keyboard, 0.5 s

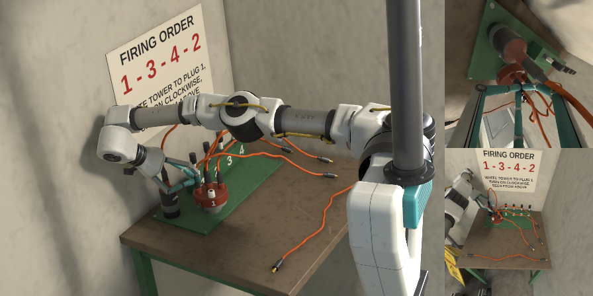R -211 1007 1660, 57 70 42, 40 -69 60, 6, tips 0 -2 194, 6 12 199, -12 5 200. Base. Camera 1125, -6 48 87, 99 13 0

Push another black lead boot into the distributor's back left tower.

> d1 r10 w3 z4 thumb 0 -19 5 index 27 15 8 middle -29 17 9
